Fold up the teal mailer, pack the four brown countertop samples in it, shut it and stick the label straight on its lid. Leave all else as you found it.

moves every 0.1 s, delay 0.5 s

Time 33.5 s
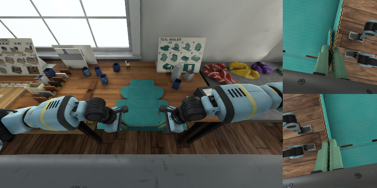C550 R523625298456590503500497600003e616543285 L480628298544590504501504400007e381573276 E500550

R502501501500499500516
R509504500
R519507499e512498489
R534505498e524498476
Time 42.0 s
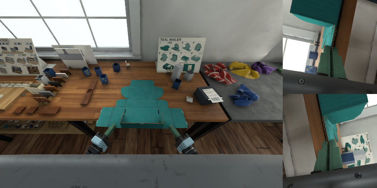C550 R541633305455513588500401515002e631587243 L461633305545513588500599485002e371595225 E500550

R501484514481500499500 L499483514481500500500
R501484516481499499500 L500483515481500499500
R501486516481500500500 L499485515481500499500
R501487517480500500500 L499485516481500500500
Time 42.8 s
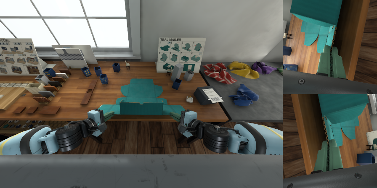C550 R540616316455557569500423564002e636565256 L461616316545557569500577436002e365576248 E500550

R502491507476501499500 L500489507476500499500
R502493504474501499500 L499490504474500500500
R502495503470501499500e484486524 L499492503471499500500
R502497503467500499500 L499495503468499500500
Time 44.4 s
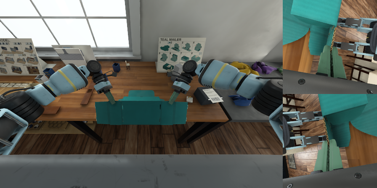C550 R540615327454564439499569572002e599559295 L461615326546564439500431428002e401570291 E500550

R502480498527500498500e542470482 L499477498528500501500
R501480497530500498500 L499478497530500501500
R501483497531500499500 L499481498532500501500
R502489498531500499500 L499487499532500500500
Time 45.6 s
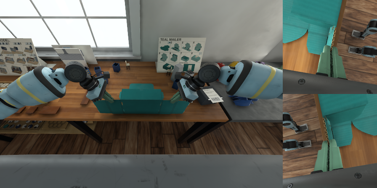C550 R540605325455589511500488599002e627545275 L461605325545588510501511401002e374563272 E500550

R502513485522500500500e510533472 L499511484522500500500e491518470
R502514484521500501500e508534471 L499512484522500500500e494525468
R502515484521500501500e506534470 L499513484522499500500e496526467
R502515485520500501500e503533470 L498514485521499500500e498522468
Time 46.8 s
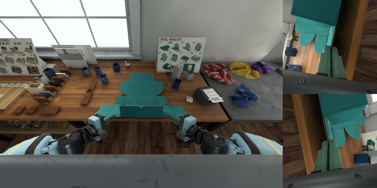C550 R540624311455536582499408540002e635579243 L461624310545536582501592460002e367586235 E500550

R503519494516501500500 L499517494517499500500
R502517495514501500528 L499515495514499501528
R502509497 L499507498508499500500
R500502498502501500500
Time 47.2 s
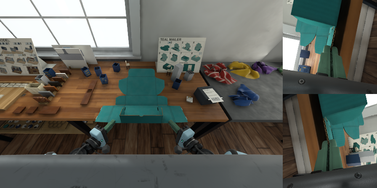C550 R540631307454517587499402519002e631591233 L461632307546517587500598481002e372596222 E500550

L501499499500500500500
hold
hold
hold
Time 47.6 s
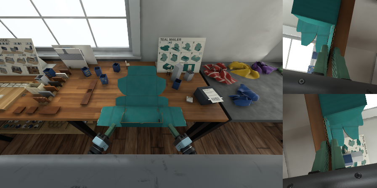C550 R541638306454501589500400501022e626597230 L460638305545500589500600500025e378602218 E500550

hold
R506499479 L494499480
R512496462498500500510 L488496462498500500510
R512483468492500500500 L488483468492500500500
R509469485486500500514 L491469485486500500512e479470484
R506472502483500500500 L495471502483500500500e483475494
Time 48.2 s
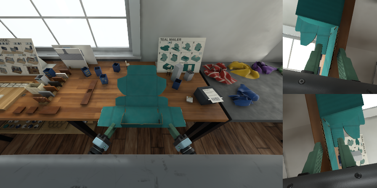C550 R541638305455501589499400500030e626597230 L461638305545500589500600500030e378602218 E500550

R504482513483500500500 L497481513483500500500e485481514
R503488518484500501500 L497487518484500500500e487483527
R503489520484500501500e508480518 L497490520484500500500
R503493522484500500500 L497493522484500500500
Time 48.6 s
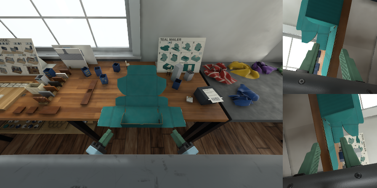C550 R545633294455508589499400509046e634586225 L456632294545508589500600491046e370592211 E500550

R503496525484500500500 L497496524484500500500
R503496525484500500500 L497497525484500500500
R503497522483500500500 L497497522483499500500
R502498518482500500500 L497497518482499500500
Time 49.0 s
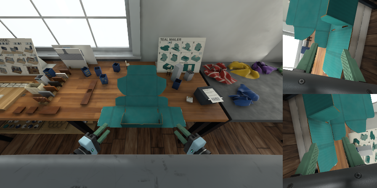C550 R547624300455533583500407537046e639577231 L454623300545532583500593464046e364584220 E500550

R502497516482500500500 L498498516481500500500
R502498516481500500500 L498498516481500500500
R502499517480500500500 L498498517480500499500
R502499517480500500500 L498498517480500499500
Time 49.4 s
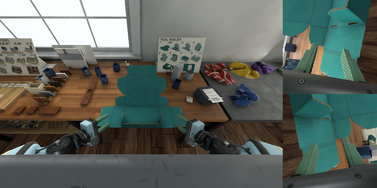C550 R548622310455550574499417555046e639571239 L453622309545549575500584445046e362578233 E500550

R502498517479500501500 L498498518479500500500
R503498518477500501500 L497498518477500500500
R503498520475500501500 L498497519476500499500
R501498522474500502500 L499497522474499497500
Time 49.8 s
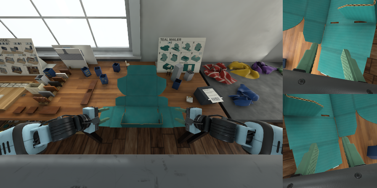C550 R549621318455568558499435576046e638566249 L452621317545568559500565424046e363574245 E500550

R500498523473501504500 L500498523472499496500
R499497523472501506500 L501497523472500494500
R499498522473501507500 L502497523474499493500
R498498522476501507500e467503533 L502498522476498493500
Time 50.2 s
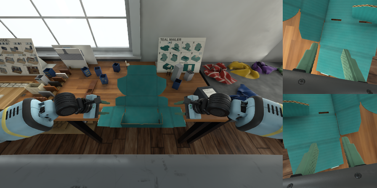C550 R550620327455584529500468595046e633564262 L451619327545584530500533406046e368572258 E500550

R498498521478502507500 L501498520478498493500
R499498518481502506500 L501498518480499494500
R499499515483501505500 L501499516483499495500e533493526
R500498515485501504500 L501499515485499495500e534489525
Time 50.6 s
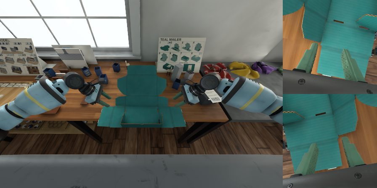C550 R550619336449586497501504600046e621566277 L451618336551586498502496400046e381574274 E500550

R500499510490501503500 L500499510490499497500
R500500504496501501500 L500499504496499499500
hold
hold
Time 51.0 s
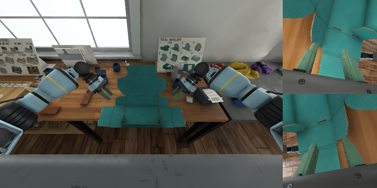C550 R549618344440575472501536593046e605567289 L452617344560575472501464407046e396573287 E500550

hold
hold
hold
R500501501
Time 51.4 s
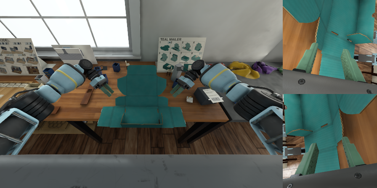C550 R549617348437569463500547588046e598567293 L452617347563568463500453412046e403571292 E500550

L500501501
hold
L500500500
hold
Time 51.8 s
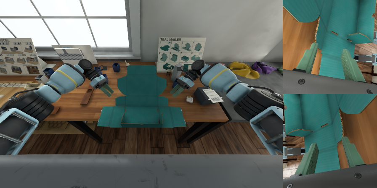C550 R549617348437569463500547588046e598567293 L452617347563569464500453412046e403571292 E500550

R498502500499500500522 L501502500499500500522
R492509501496500500500 L506510501496500500500
R487517502493500500500 L512518503494500500500
R484520503493500500500 L514521503493500500500
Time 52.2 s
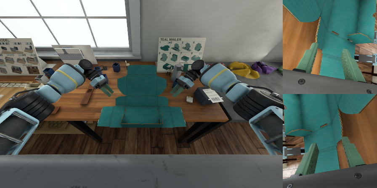C550 R549618348437569463500547588046e598567293 L452617348563569464500453412046e403571292 E500550

R484519500495500500500 L514519500494500500500
R483518493 L516518493
R486514490 L514515491
R493507494 L507508494
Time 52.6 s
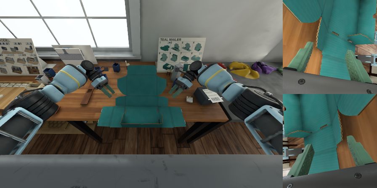C550 R546621349437567460500552585068e590569296 L455621348563566460500448414068e410572294 E500550

R499501499500500500500
hold
R499500500499500500460 L500500501500500500460
R500500500500500500460 L500500500500500500460
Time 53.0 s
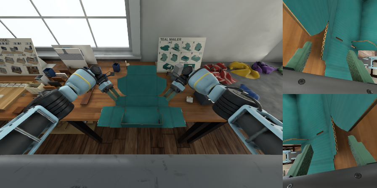C550 R539629346437565456500556583068e583573297 L461629346563564456500444417068e418575296 E500550

R500500500500500500460 L500500500500500500460
R501500500500500500460 L500500500500500500460
R500500500500500500463 L500499500500500500468
R500500500
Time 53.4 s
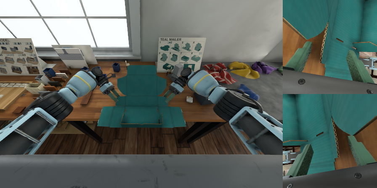C550 R539629346437564456500556583066e583573297 L461630346563564457500444417061e417575295 E500550

L500500500
hold
L500502501
hold
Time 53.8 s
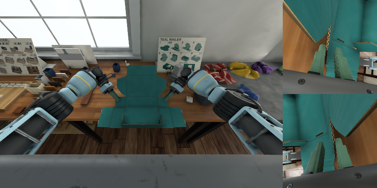C550 R539629346437565456500556583008e583573296 L461629346563564457500444417005e417575295 E500550

hold
R500500499504501499500 L500501499505498502500
R500498496509503498500 L500499496509496503500
R500497494511504497500e544497483 L500498494510495503500
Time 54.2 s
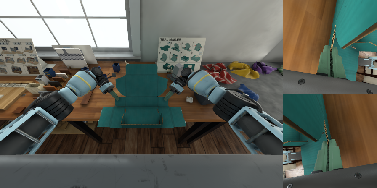C550 R539629346437564456500556583002e583573297 L461629346563564456500444417002e418575295 E500550

R499497492510508496500 L500499493510492504500
R499497490510512494500 L500499491510488506500e456501475
R498497488510514493500 L500499489511485507500e458498474
R498498487511518493500 L501500487511481507500
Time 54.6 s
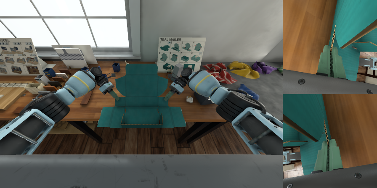C550 R539629345437568462503551586002e591574294 L461628345563568462503449414002e409577292 E500550

R497498486511521492500 L502501485511478507500
R496499486510522493500 L503502485511477507500
R496500487509522494500 L503503486509477506500
R495501487509522494500 L504504486509478505500
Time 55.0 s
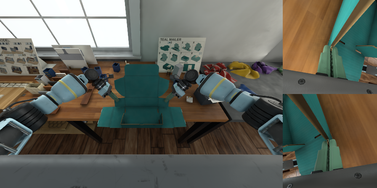C550 R538627341439577484521536591002e610571285 L461627341561577484521465409002e391577282 E500550

R495502488508522495500 L504505486509478504500
R494503488508522496500 L505506486508477503500
R494504489508522497500 L506507487508477503500
R493503491506525497500 L507507489506475503500
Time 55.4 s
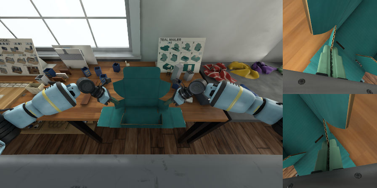C550 R537626335447583518554517583002e622567275 L463625336553583518554483418002e379576271 E500550

R490502494502531498500 L510506490502470502500
R489501496500535499500e464529519 L511505492500466502500
R488501498499535499500e456527522 L512504495499465502500
R488501500499535499500e451525522 L512504497498465501500
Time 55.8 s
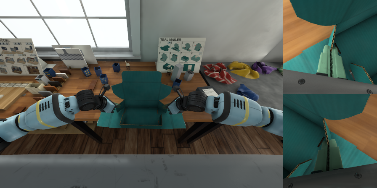C550 R534627330462580546579503561002e624572271 L466626330538579547580497440002e377581266 E500550

R489501501499533499500 L512504499498467501500
R491501501499527499500 L509504500499473501500
R494501501499517499500 L505504500499483501500
R500500501499503499500 L500504499499497501500
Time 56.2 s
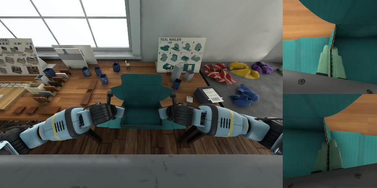C550 R529627327491578562599500515002e610585277 L470626327509578562599500486002e392594269 E500550

R507501500499484500500 L493504498498515500500e474490495
R512501500499470501500 L488505498498530500500e450480489
R515501500499462500500 L485505500499538500500e440473484
R516501502499459500500 L484505502499541500500e442468482
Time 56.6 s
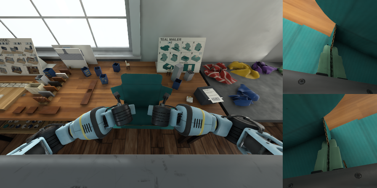C550 R525627327516578560597499475002e592592282 L475626327485578561597500525002e410602274 E500550

R515502504498458500500 L484505504498542500500e451464483
R512501505498466500500 L487505505498534500526e466468488
R506501503499483500500 L493505503499517500500
hold
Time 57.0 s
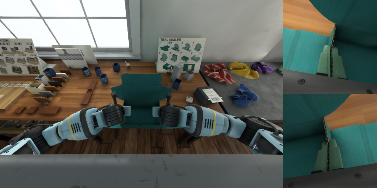C550 R529627328491578561599500515002e609585277 L471626327510578562599499486002e392594270 E500550

R500501499500499500500
hold
hold
hold
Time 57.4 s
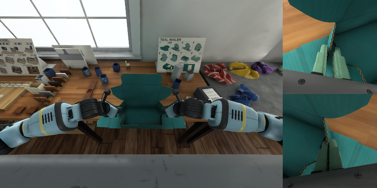C550 R534627329464579549581501558002e624573270 L466627329537578550581498442026e377582264 E500550

L491483490498498499516
L483469481494495498500
L483477485485489494500
L487492494476483490500
L489498500472480489500
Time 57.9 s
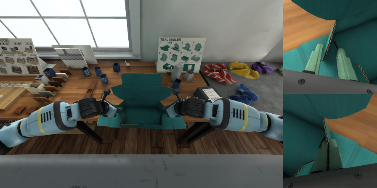C550 R534627329464579550581500559002e624573270 L466627329537578550581499442028e377582264 E500550

L490498500472480489500
L490497499473480489500
L490496500472480489500
L491497500472480489500e501497504
